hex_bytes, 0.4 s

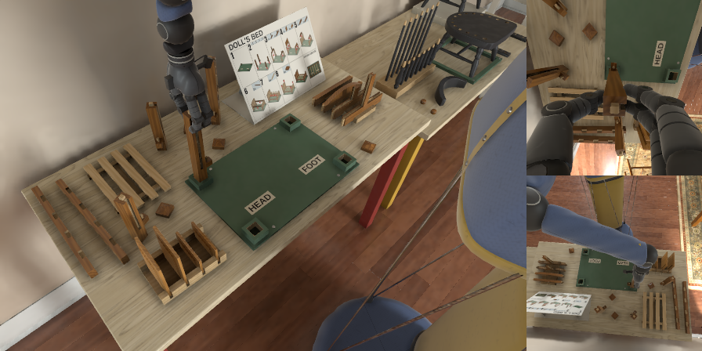R -177 657 741, 0 100 0, 68 0 -74, 26, tips 0 -25 176, 15 24 178, -15 24 178. Base. Camera 1694, 2 77 64, 100 -2 0

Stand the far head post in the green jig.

8067F8874800800800ED9800800800800800800800800800800800800
